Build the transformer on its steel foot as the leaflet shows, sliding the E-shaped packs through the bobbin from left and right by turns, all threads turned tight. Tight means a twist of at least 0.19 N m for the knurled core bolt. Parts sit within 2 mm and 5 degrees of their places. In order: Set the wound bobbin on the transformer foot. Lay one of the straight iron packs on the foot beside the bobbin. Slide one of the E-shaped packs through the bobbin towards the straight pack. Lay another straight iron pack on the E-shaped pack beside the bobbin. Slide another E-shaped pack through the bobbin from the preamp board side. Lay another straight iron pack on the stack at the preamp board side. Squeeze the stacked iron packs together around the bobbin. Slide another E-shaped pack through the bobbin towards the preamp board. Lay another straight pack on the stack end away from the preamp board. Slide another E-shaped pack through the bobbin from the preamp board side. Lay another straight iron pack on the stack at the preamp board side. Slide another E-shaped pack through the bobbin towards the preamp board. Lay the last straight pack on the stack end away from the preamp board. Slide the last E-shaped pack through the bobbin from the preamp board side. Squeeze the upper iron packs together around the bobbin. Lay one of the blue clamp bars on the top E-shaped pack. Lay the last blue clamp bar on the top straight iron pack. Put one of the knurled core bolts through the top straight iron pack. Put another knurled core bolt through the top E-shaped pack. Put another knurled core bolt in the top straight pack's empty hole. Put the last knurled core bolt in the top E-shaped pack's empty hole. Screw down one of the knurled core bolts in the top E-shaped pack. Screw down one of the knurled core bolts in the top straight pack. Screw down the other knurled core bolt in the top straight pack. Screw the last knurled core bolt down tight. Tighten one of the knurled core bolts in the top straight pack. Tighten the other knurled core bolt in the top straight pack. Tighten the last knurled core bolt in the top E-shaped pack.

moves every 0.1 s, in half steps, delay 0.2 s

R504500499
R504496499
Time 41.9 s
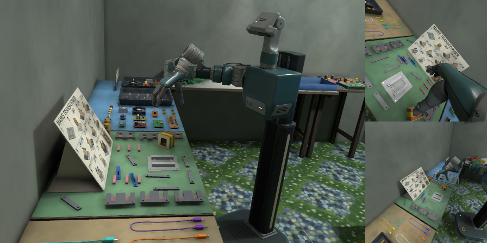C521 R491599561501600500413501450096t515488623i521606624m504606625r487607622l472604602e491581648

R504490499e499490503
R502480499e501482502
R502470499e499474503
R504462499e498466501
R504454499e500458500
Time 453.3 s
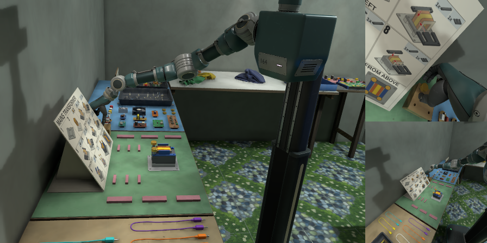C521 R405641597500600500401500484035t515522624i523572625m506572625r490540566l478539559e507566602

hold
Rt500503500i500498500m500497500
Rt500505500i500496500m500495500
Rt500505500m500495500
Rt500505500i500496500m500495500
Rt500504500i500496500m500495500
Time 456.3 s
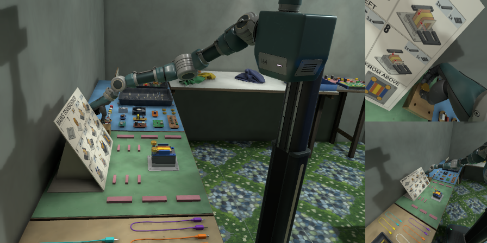C521 R405641598500600500401500484016t515530624i524559624m506563625r490542556l478541551e507566602

R504452499t501513496m500492497
R504436499
R504422501
R509416501
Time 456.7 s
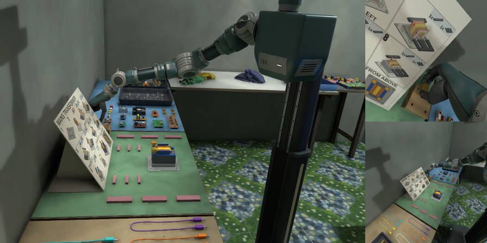C521 R405634598500600500401500484016t515530624i524559625m506563625r490543556l478541551e508565606

R533426514498488501500
R572448534498468501500
R603470537500450500500
R614484522500438500500e565440581
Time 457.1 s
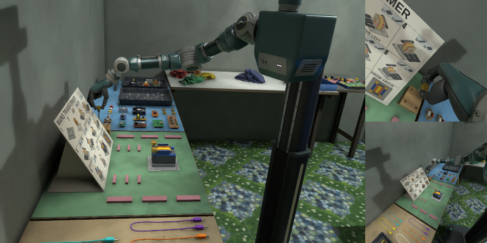C521 R409619599500600500402500478016t515530624i524559625m506563625r490543556l478541551e512559616

R615494494500434500500e556446561
R609498460500440500500
R605500432500448500500
R600500417500454500500
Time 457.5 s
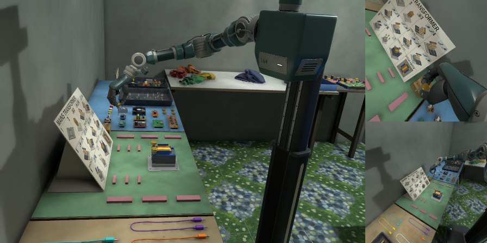C521 R433616602500600500421500438016t515530624i524559625m506563625r490543556l478541551e526547634

R596500412499458498500
R595500410499458498500e517504507
R593500409499460498500e510500505
R592502407499460498500e503500501
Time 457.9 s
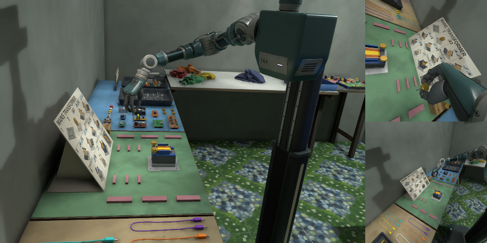C521 R453616584500600500446500416016t515530624i524559625m506563625r490543556l478541551e534544638

R592502407500460500500e497500499
R592500407498460501500e490500495
R592500407497460499500e484506491
R592502407499460498500e481524483
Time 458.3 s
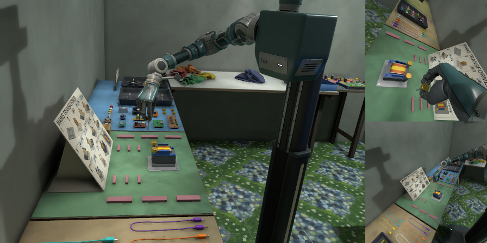C521 R473617564500600501474501403016t515530624i524559625m506563625r490543556l478541551e535544639

R592508413500460500500
R586520426500462500500
R572530446499468498500t500512496
R542536470497482499500
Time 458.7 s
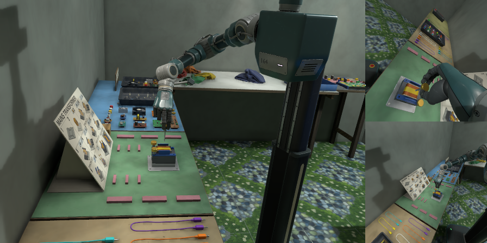C521 R492618546500600501504501400016t515530624i524559625m506563625r490543556l478541551e531548636

R517532489
R506518498500498500500
hold
hold
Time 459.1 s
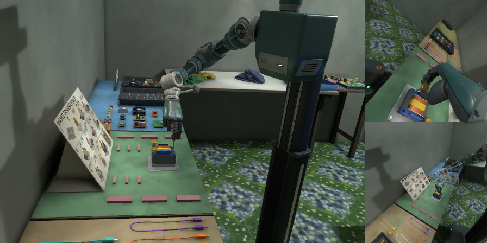C521 R500625540501600500515500401016t515530624i524559625m506563625r490543556l478541551e532557632

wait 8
R502500499
R502502499
hold
hold
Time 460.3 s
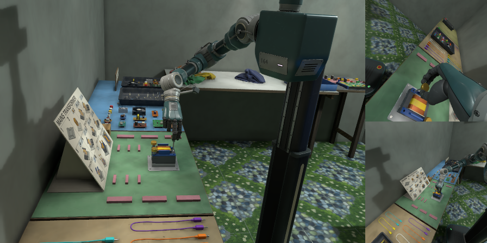C521 R500625540501600500516500401016t515530624i524559625m506563625r490543556l478541551e532558631

hold
R502500499499500498500
R502502499499502496500
R504506499499502496500
R504508499499500496500
